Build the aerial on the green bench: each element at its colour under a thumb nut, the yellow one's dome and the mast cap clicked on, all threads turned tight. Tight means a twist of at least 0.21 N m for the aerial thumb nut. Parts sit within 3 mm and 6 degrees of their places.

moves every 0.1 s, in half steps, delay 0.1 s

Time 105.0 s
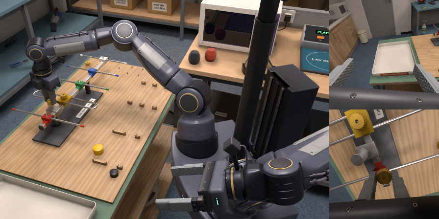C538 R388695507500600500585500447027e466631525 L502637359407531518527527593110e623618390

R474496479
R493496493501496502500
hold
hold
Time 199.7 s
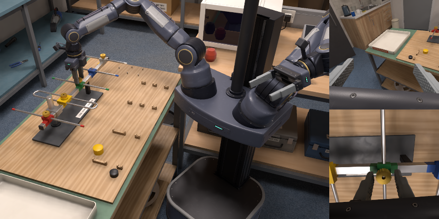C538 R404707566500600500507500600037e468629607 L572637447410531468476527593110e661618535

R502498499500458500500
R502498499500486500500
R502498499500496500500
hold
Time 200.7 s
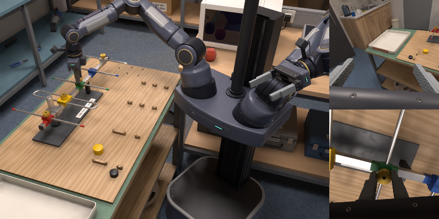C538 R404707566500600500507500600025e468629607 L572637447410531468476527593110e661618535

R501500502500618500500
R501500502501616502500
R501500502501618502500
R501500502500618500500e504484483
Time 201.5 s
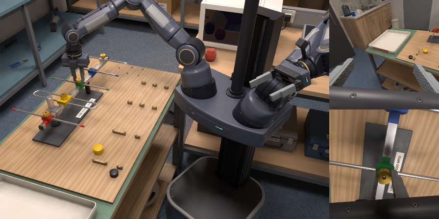C538 R404707566500600500599500484025e470621600 L572637447410531468476527593110e661618535

R501500502500620500500
R501500502500618500500
R501500502502618499500
R501500502502618499500e501492483
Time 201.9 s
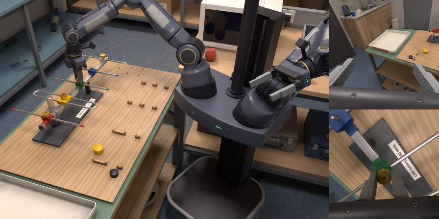C538 R404707566500600500544500410025e470618594 L572637447410531468476527593110e661618535

R501500502500616500500
R501500502500616500500
R501500502500616500500
R501500502500618500500
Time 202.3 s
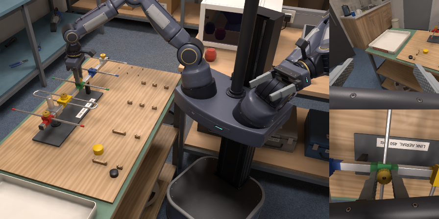C538 R404707566500600500465500406025e471616591 L572637447410531468476527593110e661618535

R501500502500618500500e499494484
R501500502500616500500
R501500502500616500500
R501500502500618500500
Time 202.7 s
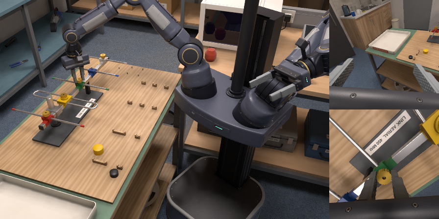C538 R404707566500600500411500454025e471614588 L572637447410531468476527593110e661618535

R501500502500616500500
R501500502500616500500e500496486
R501500502500610500500
R501500502500570500500
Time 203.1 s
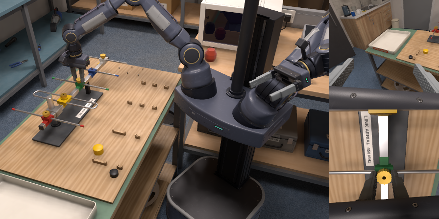C538 R404707566500600500406500534025e472613584 L572637447410531468476527593110e661618535

hold
R501500502500508500500
hold
R501500502500504500516
hold
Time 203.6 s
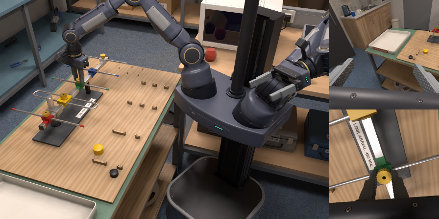C538 R404707566500600499415500552025e472612583 L572637447410531468476527593110e661618535

R501498502
hold
hold
hold
hold
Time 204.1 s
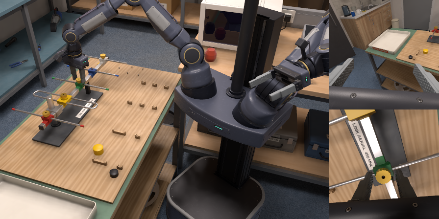C538 R404707566500600499416500554041e472612583 L572637447410531468476527593110e661618535

R502498499
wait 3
R503474501
R502448503500498500500
R503426515500490500500
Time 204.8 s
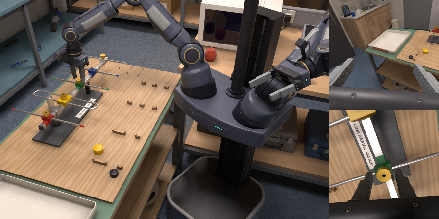C538 R404704566500600499415500553041e472612583 L572637447410531468476527593110e661618535

R505422526500482500507
R507440543500474500500
R507466555500466500500
R506482565502462499500
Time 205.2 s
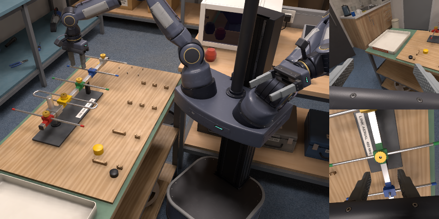C538 R405691573500600499409500541048e478607585 L572637447410531468476527593110e661618535

R507488562500462500500
R507492562500462500500
R507494562500462500500
R506496561500462500500
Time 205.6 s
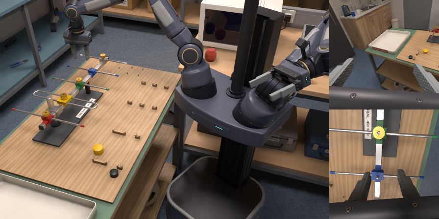C538 R406689586500600500401500514048e480606589 L572637447410531468476527593110e661618535

R508496559500462500500
R509496561500462500500
R508496564500460500500
R507498562500462500500
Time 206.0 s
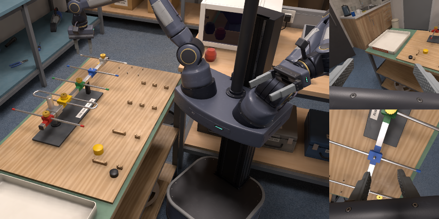C538 R408688599500600499401500487048e482606593 L572637447410531468476527593110e661618535

R508498559500462500500e503508527
R508498559500462500500
R506498561500462500500
R507502562500462500500
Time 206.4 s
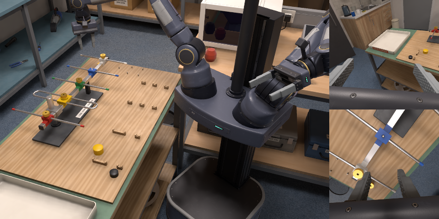C538 R409688613500600499410500457048e483608599 L572637447410531468476527593110e661618535

R507506562501462502500
R507510562503460501500
R508514559502462499500
R508522559500462500500
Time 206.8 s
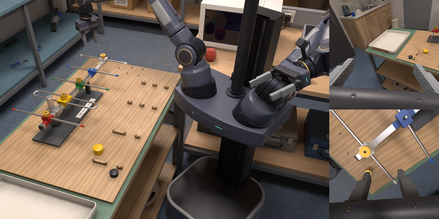C538 R410690625500600500423500436048e482610602 L572637447410531468476527593110e661618535

R507530562500462500500
R506540561500462500500
R508552559500462500500
R507570558500462500500
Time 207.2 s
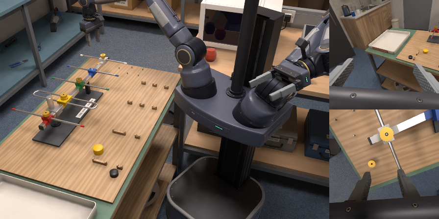C538 R411697637501600500443500418048e480615608 L572637447410531468476527593110e661618535

R506586553501466502500
R506596542501474502500
R506600532500480500500e487554535
R503590519500486500500
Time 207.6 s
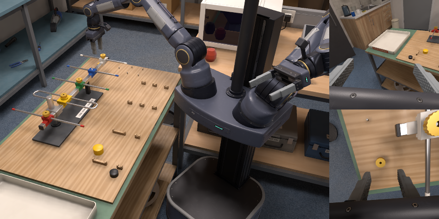C538 R412715648500600500462500407048e477625615 L572637447410531468476527593110e661618535

R502578513501490502500
R501544504
R502514499
R502500499
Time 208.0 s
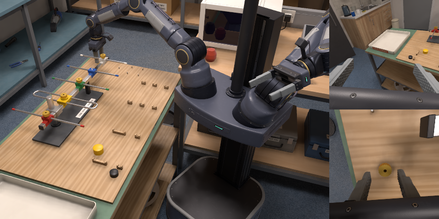C538 R412729650500600500468500405048e475634620 L572637447410531468476527593110e661618535

hold
R502500499
R501512497
R499524496
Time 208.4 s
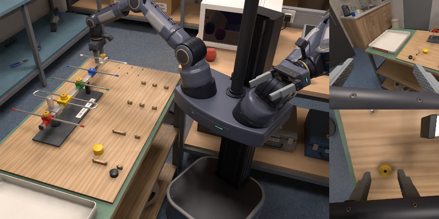C538 R412730650500600500468500405048e474634620 L572637447410531468476527593110e661618535

R499530496
R501526497500500500460
R502516499500500500460
R500506500500500500460
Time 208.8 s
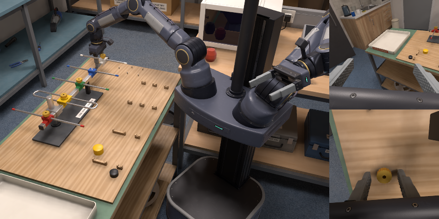C538 R412736650500600500468500405048e473637620 L572637447410531468476527593110e661618535

hold
R502498499500500500461
hold
hold
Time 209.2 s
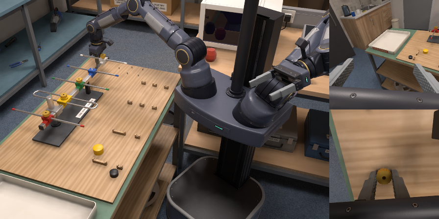C538 R412736650500600500468500405027e473638620 L572637447410531468476527593110e661618535

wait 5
R502496496
hold
hold
hold
R501474497
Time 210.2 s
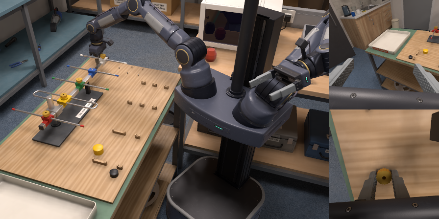C538 R412736650500600500468500405027e473637620 L572637447410531468476527593110e661618535

R501446494500496500500
R502422484500490500500
R503412475500482500500
R501404461500474500500
